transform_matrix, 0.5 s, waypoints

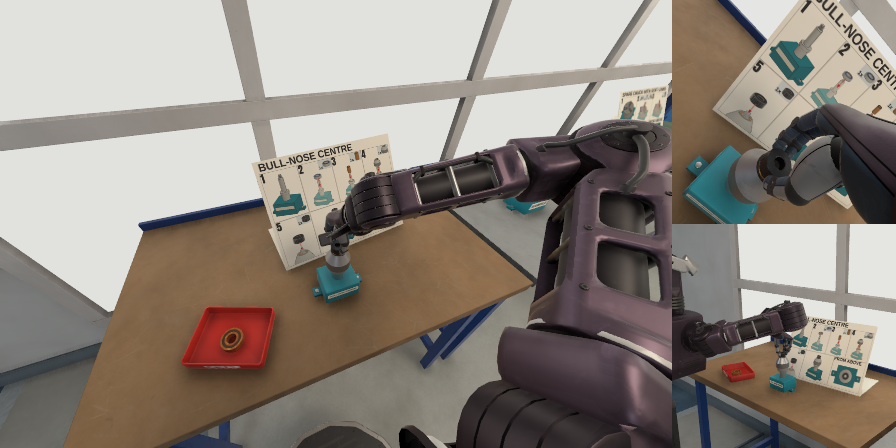R 439 -155 161, -1 1 -100, 100 7 -1, 24, tips 12 21 104, 20 58 105, 5 57 105, -9 34 48, -18 34 43. Base. Camera 129 -33 526, 69 -26 -67, -36 -93 0
matrix: -0.072 0.997 -0.006 0.439 0.997 0.072 0.005 -0.155 0.005 -0.006 -1.000 0.161; gripper: 0.024; thumb: 0.012 0.021 0.104; index: 0.020 0.058 0.105; middle: 0.005 0.057 0.105; ring: -0.009 0.034 0.048; little: -0.018 0.034 0.043
base: 0.000 0.000 0.000

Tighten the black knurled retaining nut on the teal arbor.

matrix: 0.877 0.480 -0.008 0.438 0.480 -0.877 0.000 -0.154 -0.007 -0.004 -1.000 0.161; gripper: 0.009; thumb: 0.016 0.035 0.101; index: 0.019 0.050 0.103; middle: 0.004 0.048 0.102; ring: -0.009 0.034 0.047; little: -0.018 0.035 0.042
